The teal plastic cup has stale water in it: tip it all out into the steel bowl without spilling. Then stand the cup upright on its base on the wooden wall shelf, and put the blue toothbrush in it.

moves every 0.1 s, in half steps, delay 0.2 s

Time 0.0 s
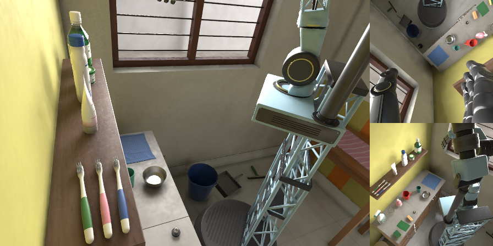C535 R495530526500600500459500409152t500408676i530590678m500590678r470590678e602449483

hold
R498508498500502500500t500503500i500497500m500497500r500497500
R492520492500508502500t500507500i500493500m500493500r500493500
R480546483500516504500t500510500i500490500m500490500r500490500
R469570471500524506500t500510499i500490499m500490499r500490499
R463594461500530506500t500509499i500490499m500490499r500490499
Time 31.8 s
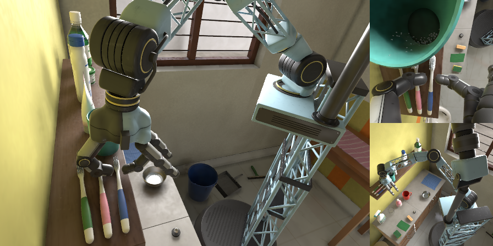C535 R474602337492600497594509532017t500479658i530624657m500519660r470623658e528502440

hold
R500500502
hold
hold
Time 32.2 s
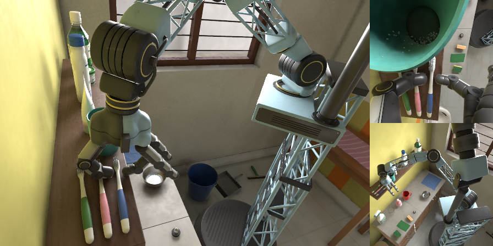C535 R474603337492600497594509532017t500479658i530624657m500518660r470623658e528502440

hold
R500502500
R500504500
Rm500501501
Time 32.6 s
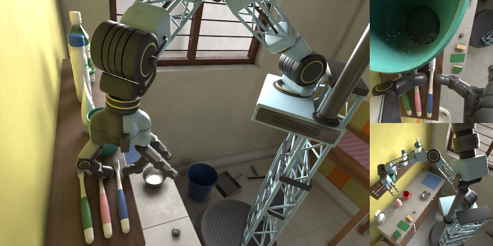C535 R474603337492600497594509532017t500479658i530624657m500518660r470623658e528502440

hold
hold
Rt500504500m500498501r500502498
Rt500505500m500496501
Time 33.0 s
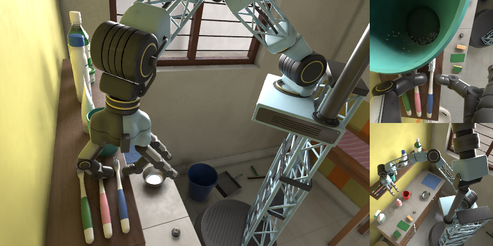C535 R474603337492600497594509533017t500479658i530624657m500518659r470623658e528503440

Rt500505500
Rt500504500m500496501r500502498
Rt500504500m500496501
Rt500504500m500496501
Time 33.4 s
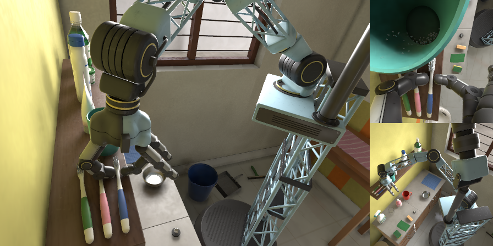C535 R474603337492600497594509533007t500484658i530624657m500514659r470622659e528503440

Rt500504500m500496501
Rt500504499m500495500
Rt500500499m500499500
Rt500501498i500498502m500497498r500502498
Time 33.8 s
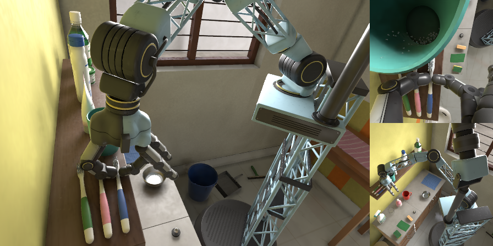C535 R474603337492600497594509533000t500487659i530624657m500510660r470622660e528503440

Rt500503497i500496504m500494496r500498501
Rt500505497i500493506m500493496r500494505
Ri500492506r500492506
Ri500492506r500494504
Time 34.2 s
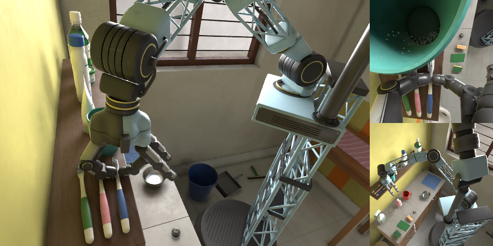C535 R474603337492600497594509532000t500486658i530621660m500510659r470617664e528503440

R500498502i500492506r500496503
R500490502i500492505r500499500
R502478500i500492505r500501499
R502464500i500492505
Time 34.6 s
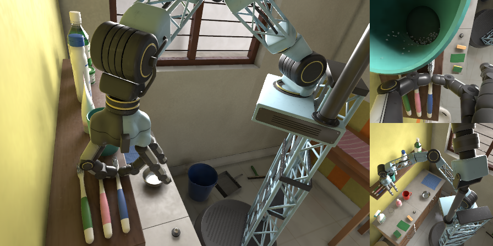C535 R474603337492600497594509532000t500487658i530611667m500510659r470608671e528502440

R502452500i500492505r500495503
R500448502i500492505
R500452502i500492504r500495503
R500462502
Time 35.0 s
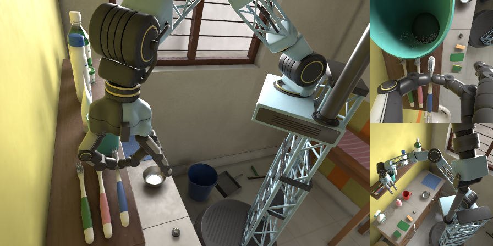C535 R474594337491600497594509533000t500487658i530601673m500510659r470604672e530499441

R500476500
R502490500
hold
hold
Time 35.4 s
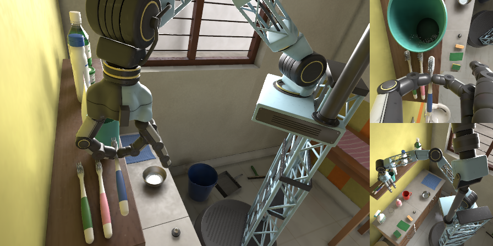C535 R474589337491600497594509532000t500487658i530596676m500510659r470603673e531498441

hold
R500488504502496504500
R500474506506492510500
R500450512513486518500
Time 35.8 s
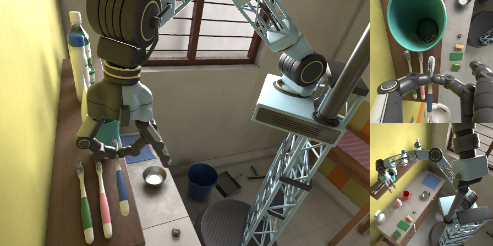C535 R474588337491600498594510533000t500487658i530596676m500510659r470602673e531497441

R502432516519482525500i500498501r500498501
R501414518523478533500
R501406522527474537500
R501402522527472539500
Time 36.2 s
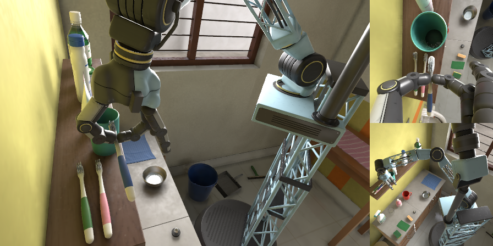C535 R473575341474596507586520546000t500487658i530595676m500510659r470601674e539488440

R499404522527472541500
R499404524527474541500
R499406524527474539500
R497416524529474539500
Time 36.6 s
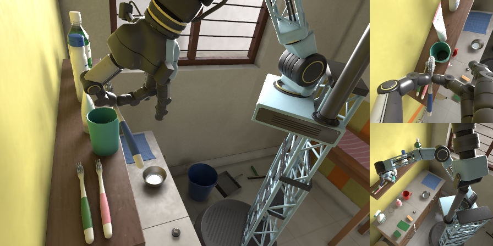C535 R472555345447583515568531567000t500487658i530594677m500510659r470601674e553475440

R495434524529472539500
R491456522527472539500
R487474522527474539500
R483490522525474539500
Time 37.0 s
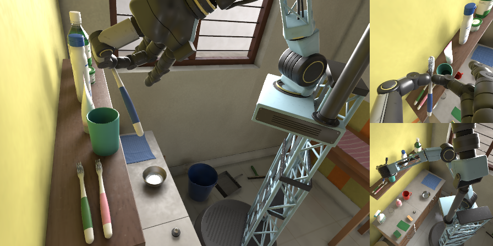C535 R470541350423562516543532584000t500487658i530594677m500510659r470601674e565466442

R483498520525472539500
R483500520527472539500
R483500522527472539500
R481500523525472539500
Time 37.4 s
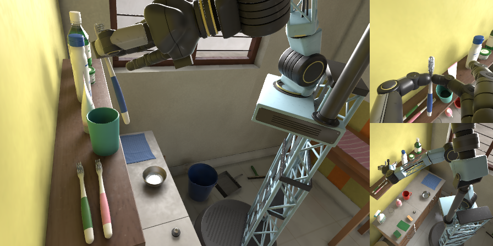C535 R466538354407536509518523596000t500487658i530594677m500510659r470601674e570462444

R481500523525474537500
R485502518521478531500
R488502514517482526500
R492500510511488518500
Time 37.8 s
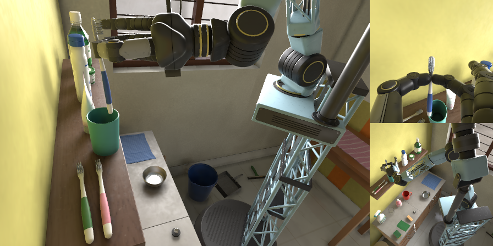C535 R462538358401512495496507600000t500487658i530594677m500510659r470601674e571462446

R496500506504494510500
R498500504502498504500
hold
hold
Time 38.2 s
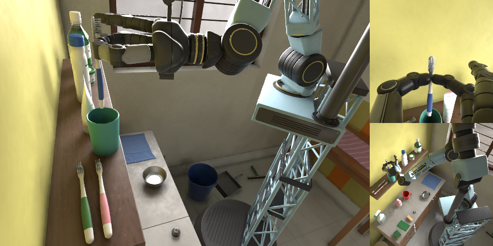C535 R461538359401504489489502599000t500487658i530594677m500510659r470601674e570462446

hold
hold
R500508500
R498518500500500498500
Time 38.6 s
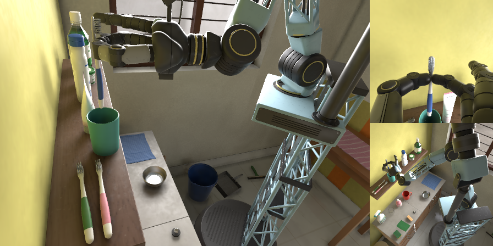C535 R461538359401504489489501599000t500487658i530594677m500510659r470601674e570462446

R494534500500500494500
R490546502500500492500
R488556502500500492500
R488562502500500492500
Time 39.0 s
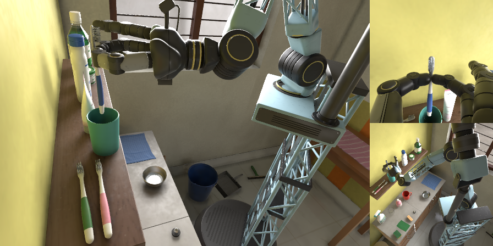C535 R460544359401507489490502599000t500487658i530594677m500510659r470601674e567464446

R490560500500500490500
R492558500500500488500
R494548500500500488500
R496542502502500490500
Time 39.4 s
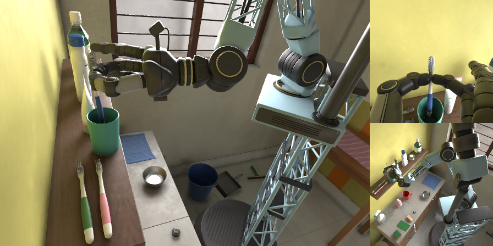C535 R457557359401513490490502599000t500487658i530594677m500510659r470601674e560469444

R496534500502500492500
R498528500500498492500
R500516500500498494500
R500508502500500496500
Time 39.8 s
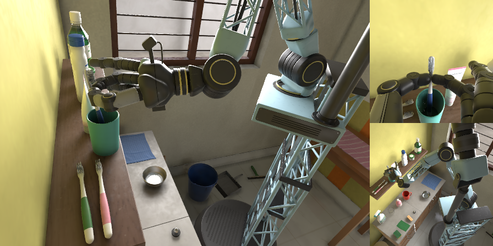C535 R457565359402520489490503599000t500487658i530594677m500510659r470601674e557471443

hold
hold
hold
hold
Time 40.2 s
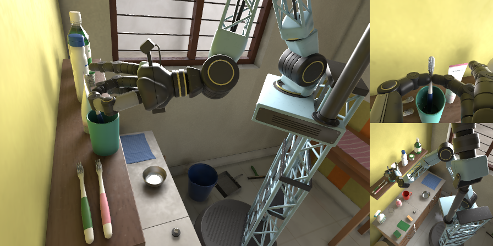C535 R456566359403521489490503599000t500487658i530594677m500510659r470601674e557471443

hold
hold
Rt500502499m500496498
Rt500501500m500499500
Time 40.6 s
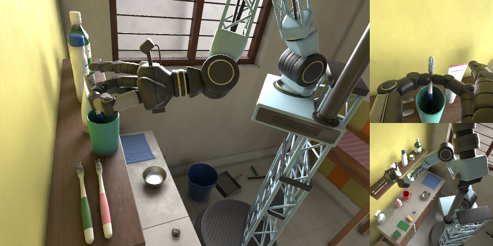C535 R456566359403521489490503599000t500487658i530594677m500510659r470601674e557471443

Rt500499500m500501500
hold
Rt500498500m500502500
Rt500498500m500502500
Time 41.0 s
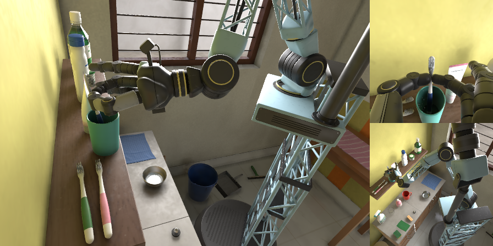C535 R456566359403521489490503599001t500486658i530594677m500511660r470601674e557471443

Rt500495500i500511494m500506500r500509495
Rt500492500i500517491m500509500r500514491
Rt500489500i500517490m500511500r500513491
Rt500489501i500516489m500510500r500509493
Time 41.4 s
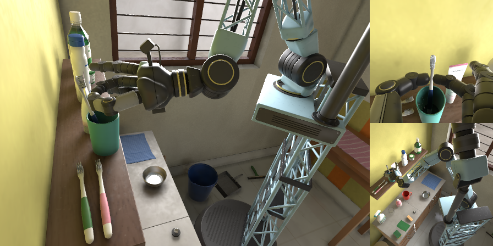C535 R456566359403521489490503599011t500482658i530603672m500516660r470608670e557471443

Ri500514489r500511491
Rt500496500i500511492r500509492
Ri500507495r500507494
Rm500501500
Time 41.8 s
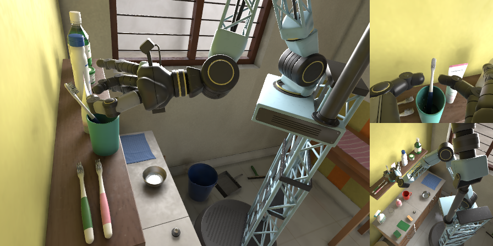C535 R456566359403521489490503599030t500472658i530622659m500526660r470621660e557471443

hold
hold
R504498502
R510496502
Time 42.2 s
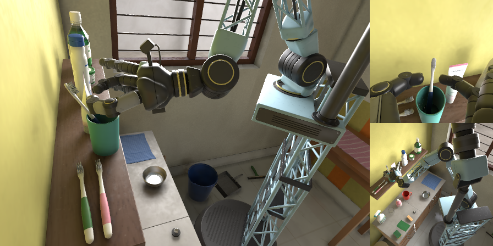C535 R456566359403521489490503599032t500471658i530624657m500526660r470625657e557471443

R520492501i500500499
R530488501
R540484497502500498500i500502498
R550478491502500494500i500503497
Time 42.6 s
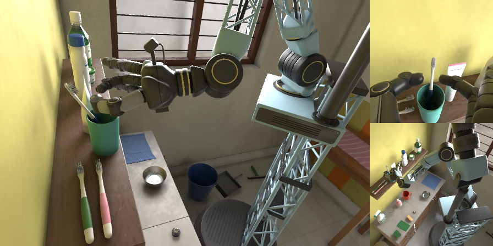C535 R460564359403521489490503599032t500471658i530621660m500526660r470625657e559469444

R557470478502500486500i500503497
R559464464501500480500i500505496
R555464460501500478500i500503497
R547468461501500480500
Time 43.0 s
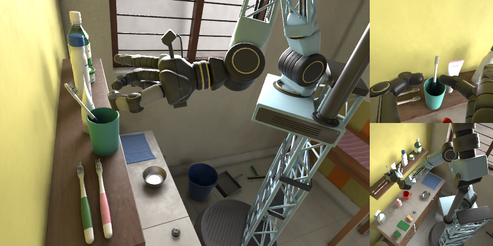C535 R471559355405529489490503599032t500471658i530620661m500526660r470625657e568464445

R533478471502500484500i500504496
R520486483502500490500
R508494494i500505496
Ri500505496
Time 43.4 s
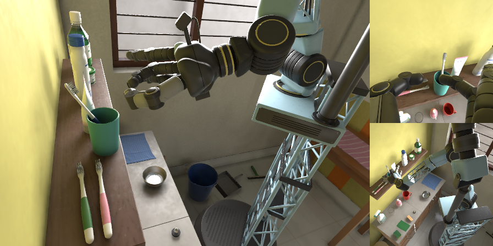C535 R479555349409539490490503599032t500471658i530621661m500526660r470625657e574460445

hold
Ri500501499
Ri500501499
hold
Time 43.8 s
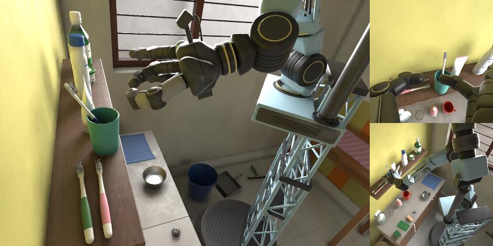C535 R479554349409540490490502600032t500471658i530624658m500526660r470625657e574460445

hold
hold
hold
hold
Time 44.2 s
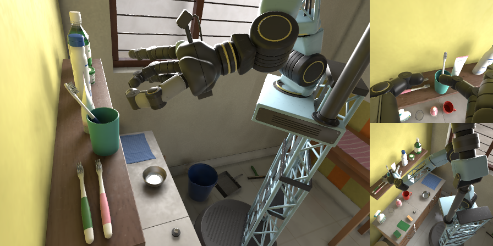C535 R479554349409540490490502599032t500471658i530623658m500526660r470625657e574460445

hold
hold
hold
hold
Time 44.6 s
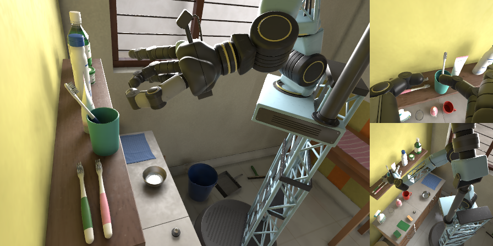C535 R479554349409540490490502599032t500471658i530623658m500526660r470625657e574460445

hold
hold
hold
hold
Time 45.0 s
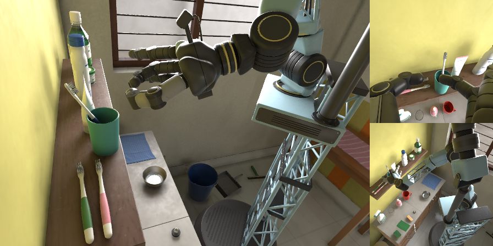C535 R479554349409540490490502599032t500471658i530623658m500526660r470625657e574460445

done
